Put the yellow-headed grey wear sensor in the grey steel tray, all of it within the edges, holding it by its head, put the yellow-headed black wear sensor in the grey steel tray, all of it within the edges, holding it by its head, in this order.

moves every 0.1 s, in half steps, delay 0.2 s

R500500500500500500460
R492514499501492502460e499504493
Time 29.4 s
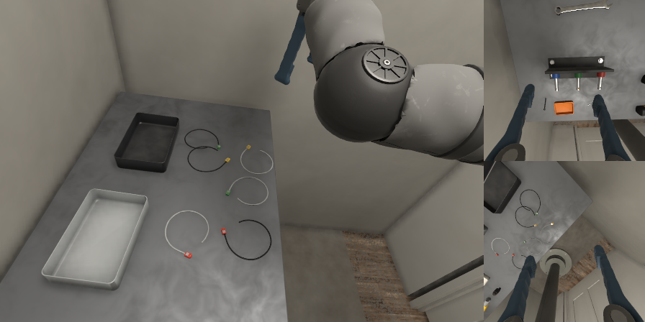C546 R540568388500600500564500577124e536534311 L482593110500600500522500598124e512553185

R479536499502482503460e499516486
R470552498505470506500
R469554499505460509460
R473550498506454511460
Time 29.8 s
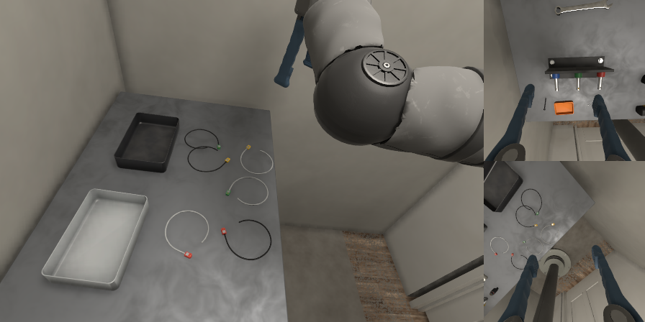C546 R539571388499600500560500580103e536534310 L482593110500600500522500598124e512553185

R474544500507452512460
R476542499507450512460
R476542499506450513460
R475542497503450513500
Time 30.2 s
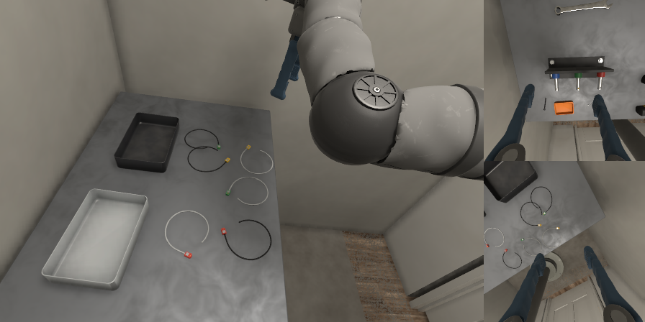C546 R534578388493600503540500592084e536539307 L482593110500600500522500598124e512553185

R478542497503452513500
R478542497503452513500
R479542499501452514460
R478544497501450514474
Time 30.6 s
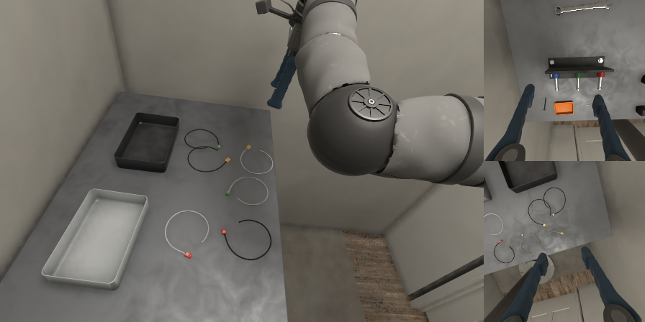C546 R531585387486599502514500599060e536542306 L482593110500600500522500598124e512553185

R479544499500450513500
R480544498500450513500
R480542498497450512500
R481542495496450514500
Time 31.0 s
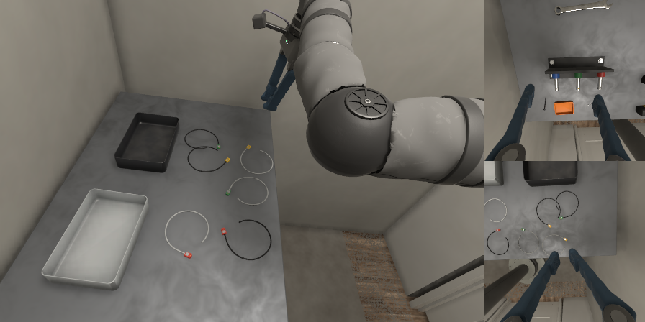C546 R527592387479598497488500599020e536544307 L482593110500600500522500598124e512553185

R482542496496450514500
R483544495496452514500
R485544497496452514500
R485544497494452512500
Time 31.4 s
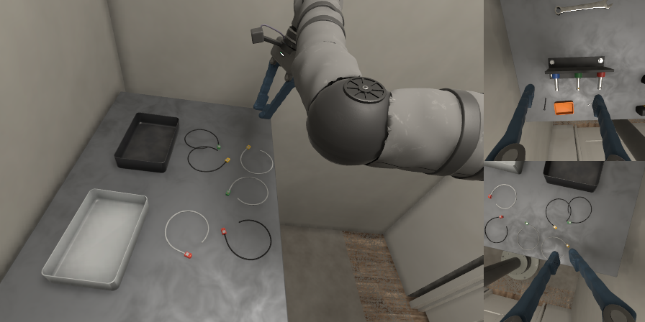C546 R524598387474596489462501592020e537543310 L482593110500600500522500598124e512553184

R486544496494450512500
R486544496493450511500
R489546496493450511500
R490552497492454509500
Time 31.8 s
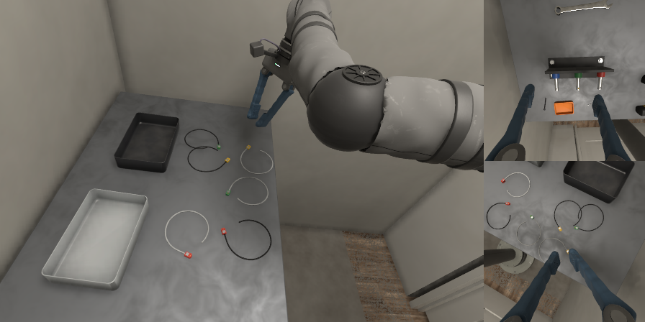C546 R522604386473594480442500581020e538542316 L482593110500600500522500598124e512553184

R492560496493458508500
R493562498494468505500
R493560498
R497546500
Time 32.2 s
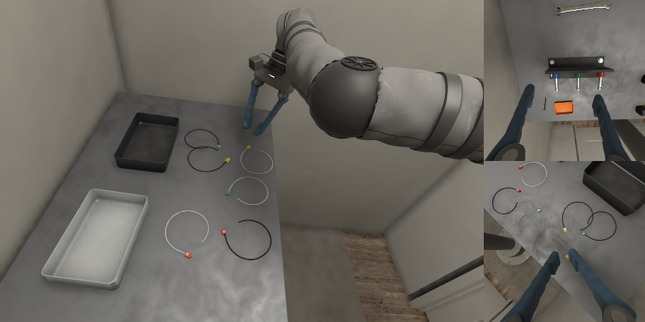C546 R521613385475591468422500562020e539543323 L482593110500600500522500598124e512553184

hold
hold
R500504500
hold
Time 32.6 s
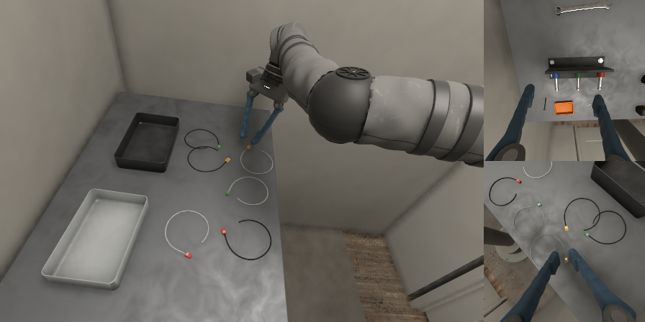C546 R520620385476591465418500557020e541547326 L482593110500600500522500598124e512553184

hold
R500502500500498500500
R500514500
R500528500500496500500
R500536500
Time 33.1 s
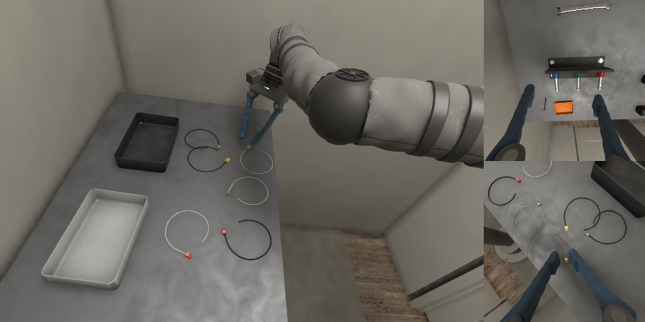C546 R520620385476591465418500557020e541548326 L482593110500600500522500598124e512553185

R503534500
R503526500500498500500
R500520500
R500514500
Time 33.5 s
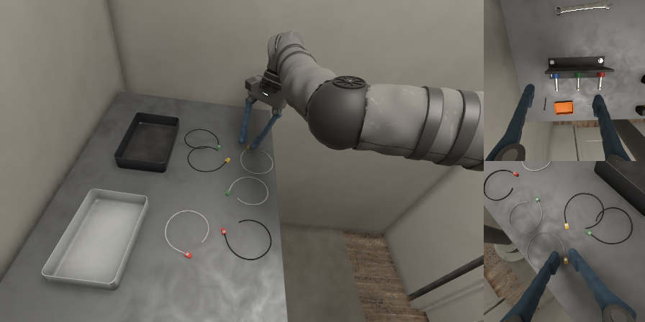C546 R520625385477591465417500556020e542551326 L482593110500600500522500598124e512553185

R500510500
R500506500
hold
hold
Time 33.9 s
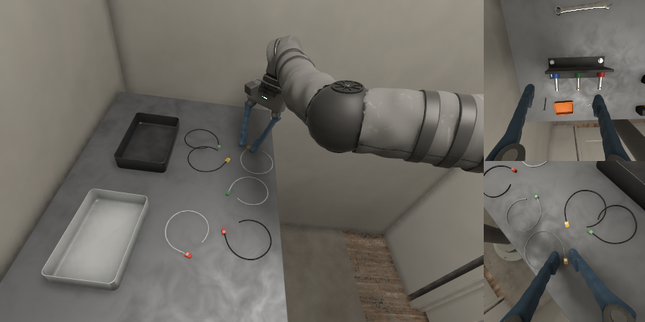C546 R520627385477591465417501555020e543553327 L482593110500600500522500598124e512553185

hold
R500502500
R500504500
R500506500
R500508500
R500500500
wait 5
R500502500
R500504500500500500487
hold
hold
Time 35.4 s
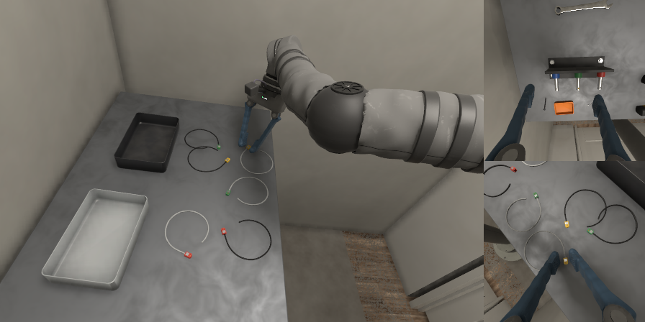C546 R520628385477591465417500555020e543553327 L482593110500600500522500598124e512553185

hold
R499502498500500500497
hold
hold
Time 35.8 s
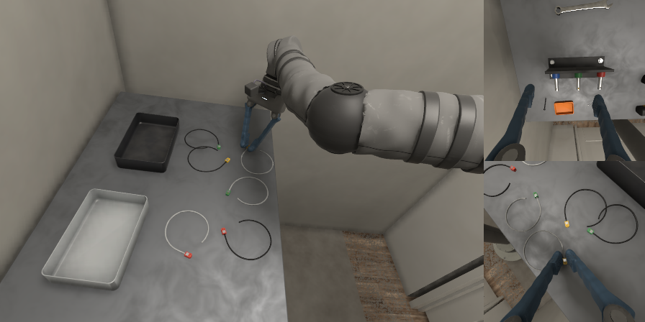C546 R520628385477591465417500555008e543553327 L482593110500600500522500598124e512553185

R500480500
R500454500
R498418501
R500390500
R500368500
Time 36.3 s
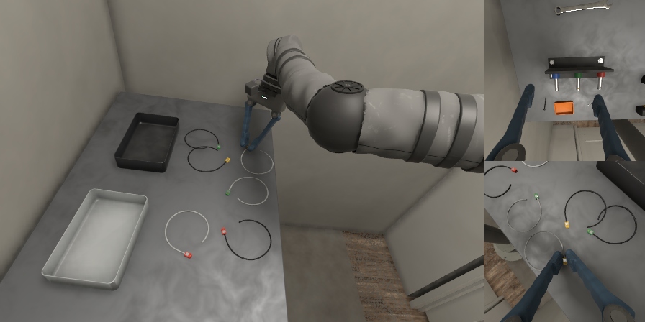C546 R520627385477591465417500555007e542552326 L482593110500600500522500598124e512553185

R500356500500502500500
R495350497500504500500
R487350487497506500500
R467362468497508500500
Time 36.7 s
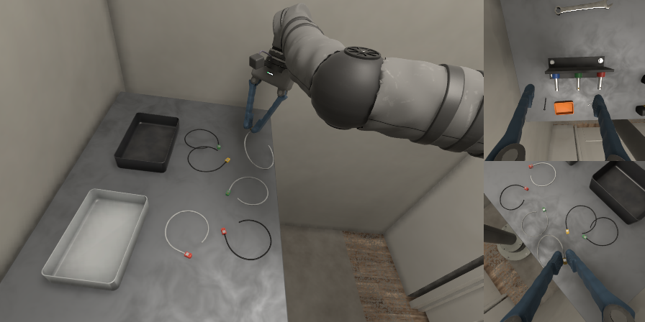C546 R520608385477591466417500556007e540538325 L482593110500600500522500598124e512553185

R445380449499508498500
R422414427499508498500
R404444410499508498500
R395472402500510500500
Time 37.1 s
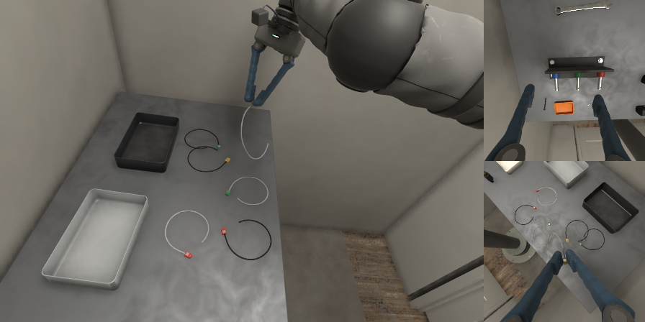C546 R516586382475591466419500559007e538523321 L482593110500600500522500598124e512553185

R388488397498510501500
R387496395498510501500
R386500394498510501500
R386500394498510501500
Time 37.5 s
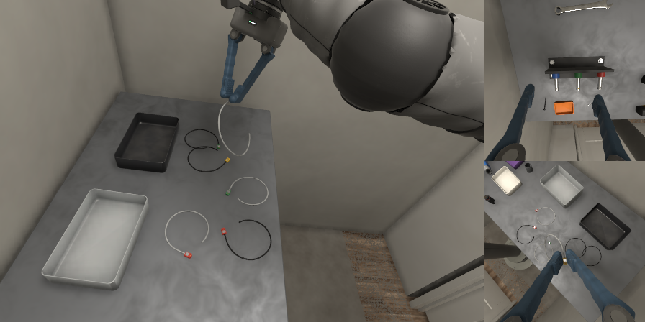C546 R503579370474591468422500562007e536523307 L482593110500600500522500598124e512553185

R386500391498510501500
R386500394498510501500
R388500393498510501500
R388502393500510503500e503534462
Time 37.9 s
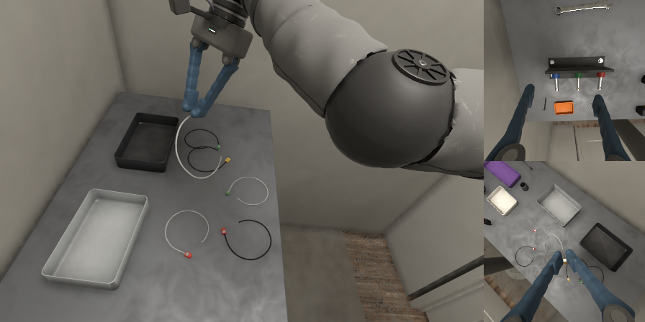C546 R486579354473591469425500566007e535531296 L482593110500600500522500598124e512553185

R388502393500510503500e504524469
R387504395500510503500
R388512397500510503500
R399528407500510503500
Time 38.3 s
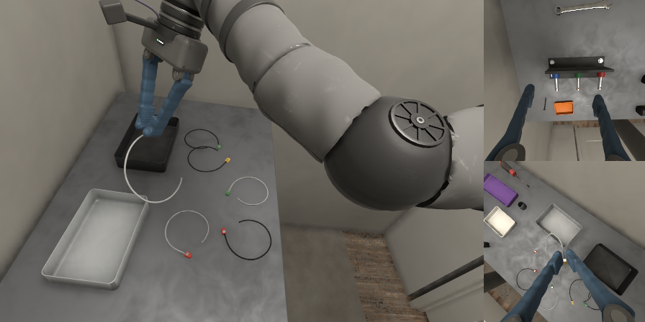C546 R467579336471591470429501571007e535536290 L482593110500600500522500598124e512553185

R413548418500508503500
R437568443
R459578464500504503500
R476560483
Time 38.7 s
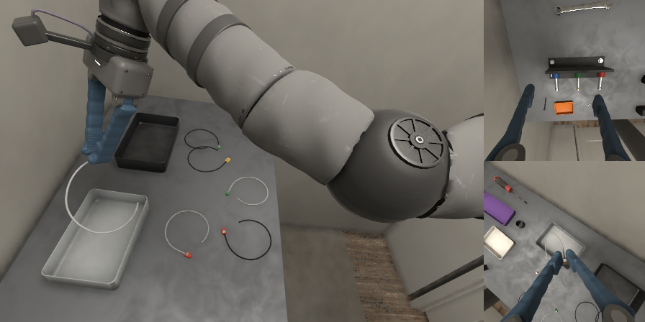C546 R451583321470591472432501574007e536538289 L482593110500600500522500598124e512553185

R488536494
hold
hold
hold
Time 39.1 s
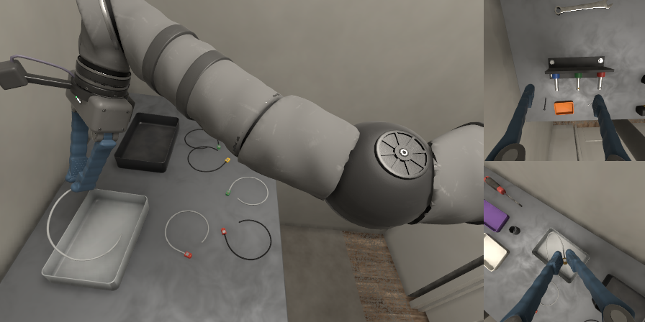C546 R446592316469591472433501575007e536542290 L482593110500600500522500598124e512553185

hold
hold
hold
hold
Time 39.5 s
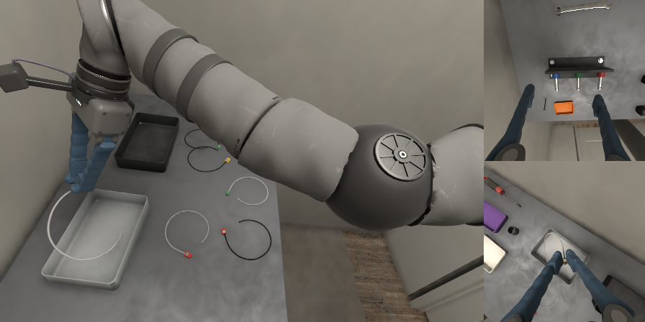C546 R445593316469591472434500575007e536543290 L482593110500600500522500598124e512553185

hold
hold
hold
hold
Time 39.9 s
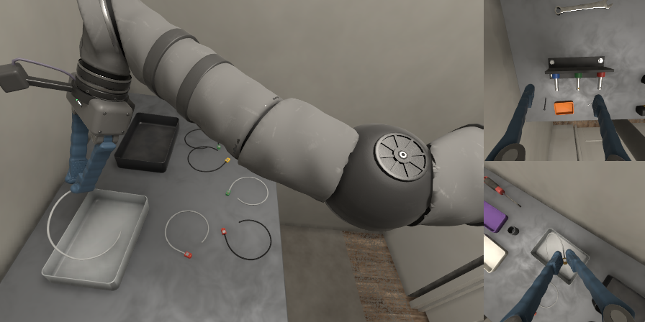C546 R445593316469591472434500575007e536543290 L482593110500600500522500598124e512553185

hold
hold
R500536500
R500572500
R502606499
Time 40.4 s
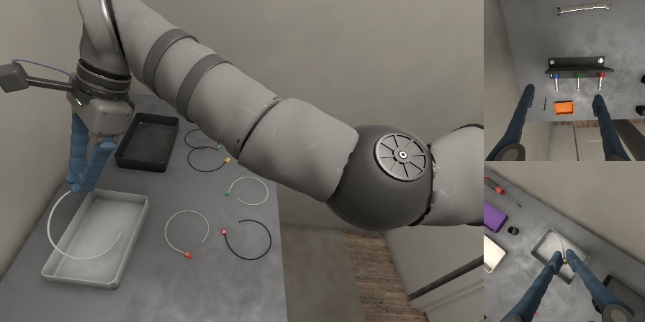C546 R445593316469591472434500575007e536543290 L482593110500600500522500598124e512553185

R500618500
R501612502
R501604502
R501588502
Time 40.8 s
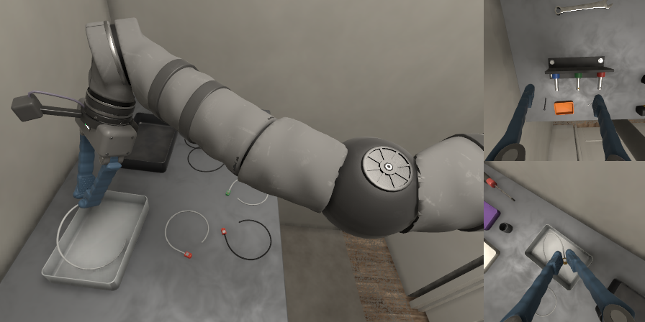C546 R445605316469591472434500575007e537548291 L482593110500600500522500598124e512553185

R500574500
R500558500
R500544500
R500532500
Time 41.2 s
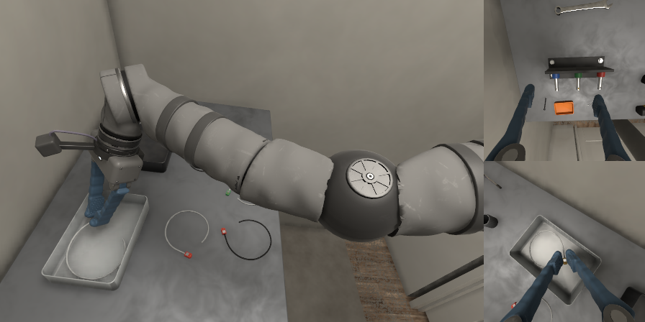C546 R446620316469591472434500575007e538554293 L482593110500600500522500598124e512553185

R500522500
hold
hold
hold
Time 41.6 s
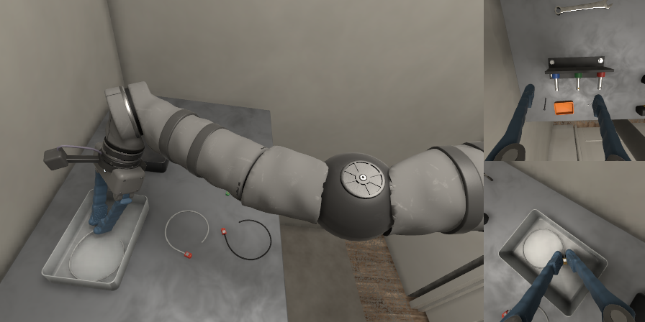C546 R445626316469591472434500575007e539556295 L482593110500600500522500598124e512553185

hold
R499500498500500500507
hold
hold
hold
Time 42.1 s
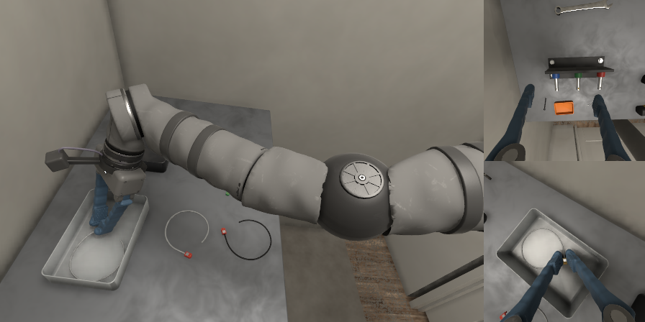C546 R445627316469591472434500575007e539557295 L482593110500600500522500598124e512553185

hold
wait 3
R500472500
R501442502
R508406507
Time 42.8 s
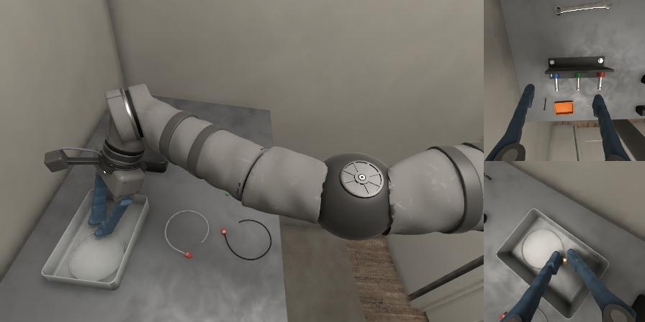C546 R445627316469591472434500575014e539557295 L482593110500600500522500598124e512553185

R519390518500498500505
R546404543500496500500
R572428566500492500500
R595460585499488498500
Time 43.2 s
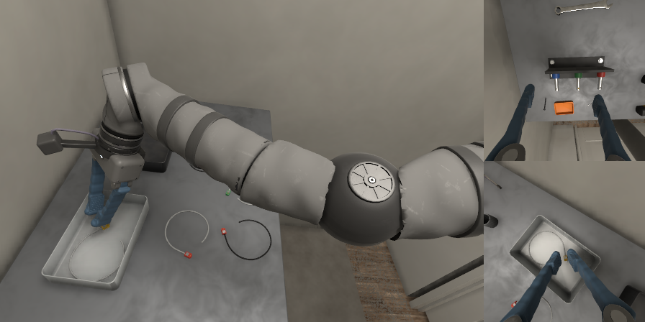C546 R446616317468591472434500575014e538553291 L482593110500600500522500598124e512553185

R607482594499484498500
R611494599499482498500
R612500600499482498500
R612502600499482498500
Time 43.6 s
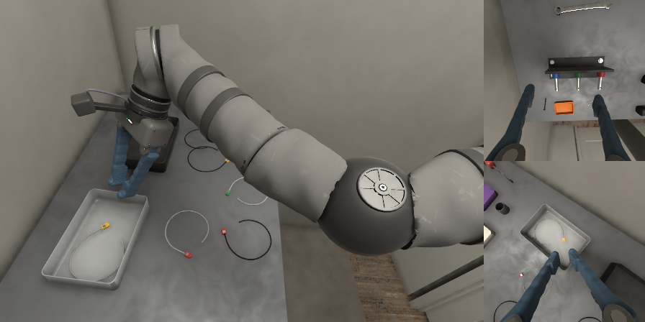C546 R456607326469591471431499572019e538552289 L482593110500600500522500598124e512553184

R615502601499482498500
R613502602499482498500
R615502601500484497500
R613506602500484497500
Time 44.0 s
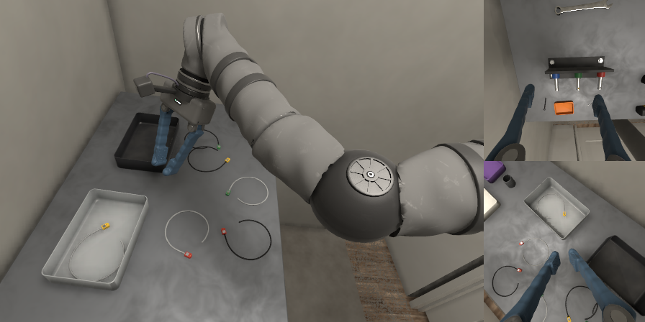C546 R475606343472590468424499565019e538553293 L482593110500600500522500598124e512553184

R609508597500484497500
R600520589499484498500
R588534576499486498500
R567550559
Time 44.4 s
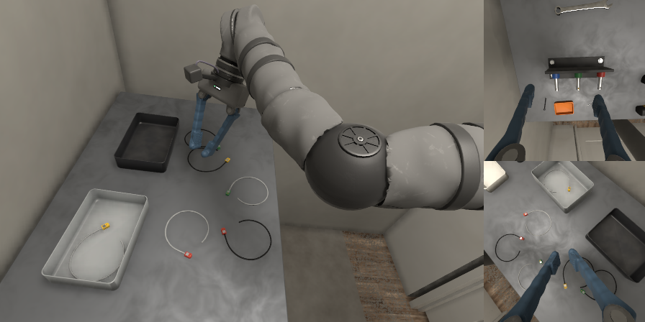C546 R492607358475591466419499558019e537551302 L482593110500600500522500598124e512553184

R548560541502494499500
R528562526502496499500
R516556513
R507540505
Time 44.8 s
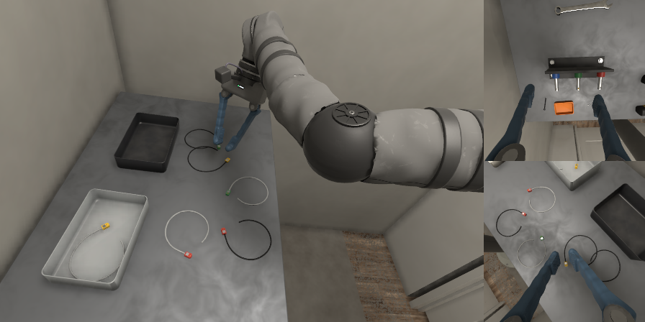C546 R503612368477590464415500553019e539552311 L482593110500600500522500598124e512553184

hold
hold
hold
hold
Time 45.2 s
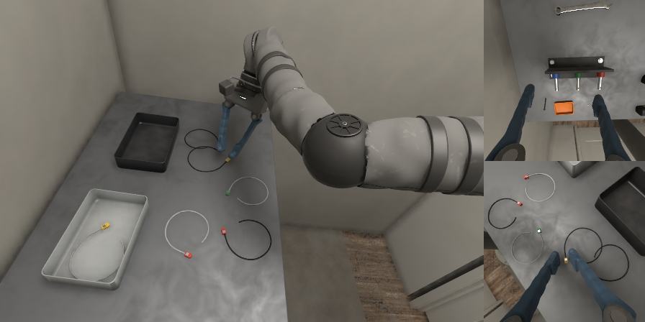C546 R506620370478591464415500552019e540557313 L482593110500600500522500598124e512553184

hold
R500514500e501504502
R500528500e504512502
R502538499
R502538499
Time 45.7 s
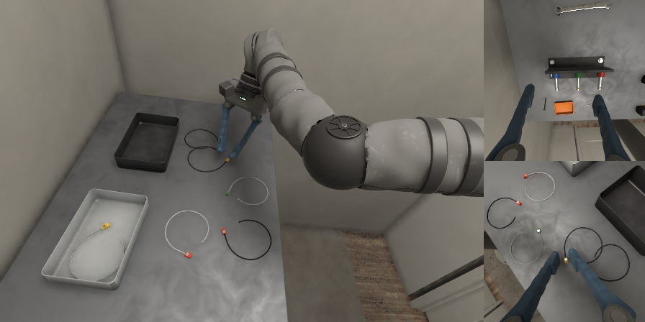C546 R506620370478591464415500552019e540557313 L482593110500600500522500598124e512553185

R502530499
R500520500
R500514500
R500510500
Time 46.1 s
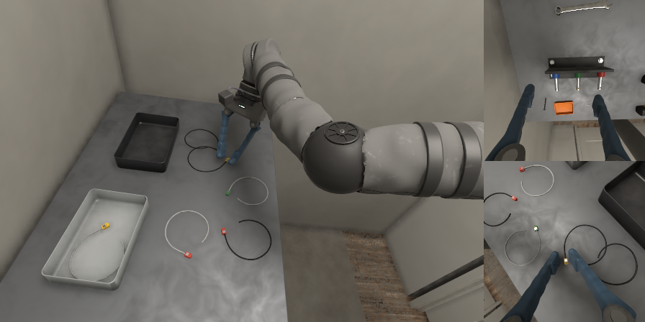C546 R506626370478591464415500552019e541560313 L482593110500600500522500598124e512553185

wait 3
R500504500500500500490
R500504500500500500490
R500504500500500500490
hold
hold
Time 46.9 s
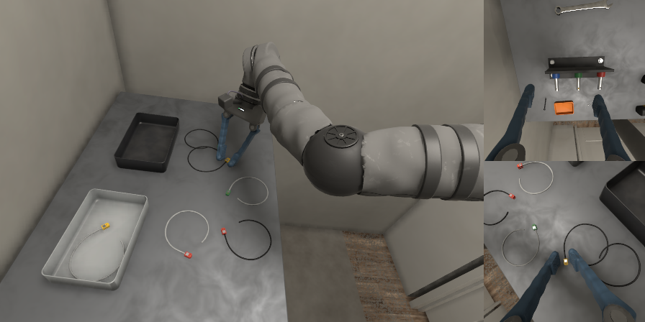C546 R506628370478591464415500552019e542561313 L482593110500600500522500598124e512553185

R500504500500500500497
hold
hold
hold
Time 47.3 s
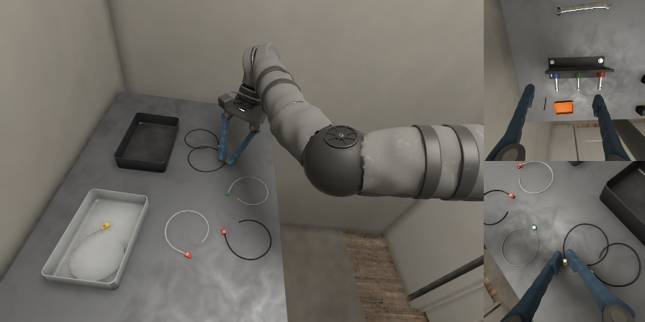C546 R506628370478591464415500552008e542561313 L482593110500600500522500598124e512553185

hold
R490488485
R481472469500502500500
R467452445503508498500
R460436430506514495500
R452424423511522491500
